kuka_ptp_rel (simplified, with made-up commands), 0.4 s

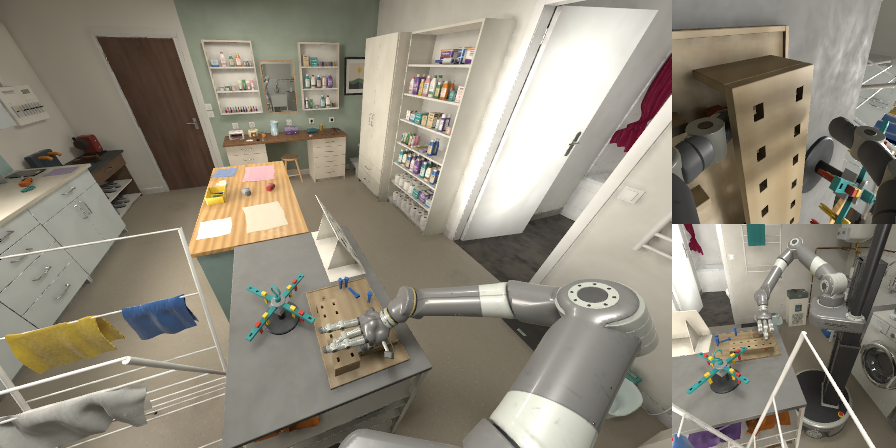R joints 50 65 57 124 -26 41 -113, 405 187 942, -28 68 -68, -27 63 73, 79, tips 0 -52 176, 30 123 158, 0 50 178, -30 125 157. Torso joints 852. Base. Camera 27 169 1738, 80 12 -58, 14 -99 0

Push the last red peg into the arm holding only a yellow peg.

PTP_REL {A1 -0.18, A2 0.34, A3 -0.35, A4 -0.15, A5 -0.15, A6 -0.23, A7 -0.06}
GRIP(81.6)
SET_thumb({thumb_x 0.0, thumb_y -1.6, thumb_z 0.0})
